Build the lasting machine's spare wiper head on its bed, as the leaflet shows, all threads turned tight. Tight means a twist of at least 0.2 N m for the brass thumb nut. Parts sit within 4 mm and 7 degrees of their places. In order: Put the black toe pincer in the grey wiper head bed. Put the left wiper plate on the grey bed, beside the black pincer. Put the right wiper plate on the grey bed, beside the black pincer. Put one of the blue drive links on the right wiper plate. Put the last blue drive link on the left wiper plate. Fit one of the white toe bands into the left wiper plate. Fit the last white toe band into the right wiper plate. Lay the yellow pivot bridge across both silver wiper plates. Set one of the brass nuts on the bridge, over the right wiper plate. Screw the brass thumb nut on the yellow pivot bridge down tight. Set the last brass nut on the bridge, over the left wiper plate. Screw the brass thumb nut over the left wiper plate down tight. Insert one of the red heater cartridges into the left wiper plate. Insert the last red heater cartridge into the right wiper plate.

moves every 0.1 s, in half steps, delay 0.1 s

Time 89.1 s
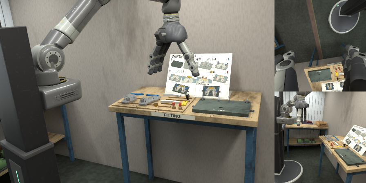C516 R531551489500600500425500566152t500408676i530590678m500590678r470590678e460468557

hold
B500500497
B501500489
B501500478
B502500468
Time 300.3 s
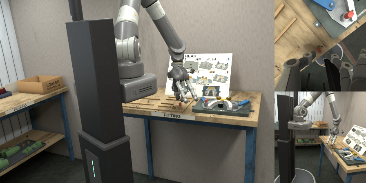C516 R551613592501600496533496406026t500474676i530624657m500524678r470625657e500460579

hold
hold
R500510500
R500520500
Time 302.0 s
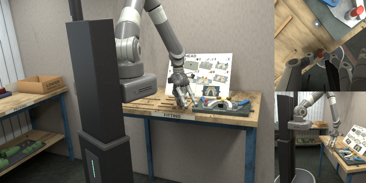C516 R551620592502600496532496405016t500480676i530624657m500519678r470625657e504464582

Rt500501500m500499500
Rt500512495i500498501m500482492r500497502
Rt500523488i500495504m500464481r500494505
Rt500532482i500493506m500454470r500493506
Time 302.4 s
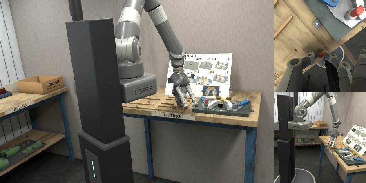C516 R551620592502600496532496405010t500483676i530623659m500516677r470623659e504464582

R501498498i500492506m500455471r500492506
R501490498i500492506r500492506
R500478500i500492506r500492506
R500462500i500492505r500492505
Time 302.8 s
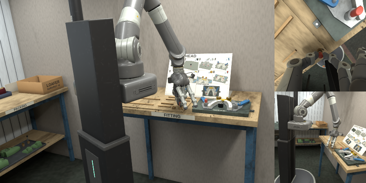C516 R551619592502600497532496405008t500484675i530614665m500516677r470615665e504464582

R501446498i500492505r500492505
R506424494i500492505r500492505
R513412487i500492505r500492505
R537426464i500493504r500492504
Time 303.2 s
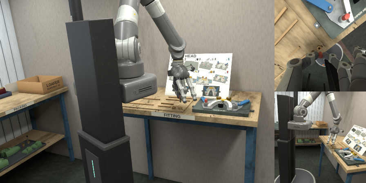C516 R552605591502600497532497405008t500484675i530604672m500516677r470604672e496454572

R563452443
R585478438499500502500
R595494440i500498500r500497501
R600500448
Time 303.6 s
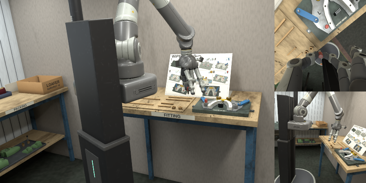C516 R567595580501600497532497405008t500484675i530599675m500516677r470597675e505452567

R603500454i500498501m500454471
R605500458i500498501
R608500465
R611500471
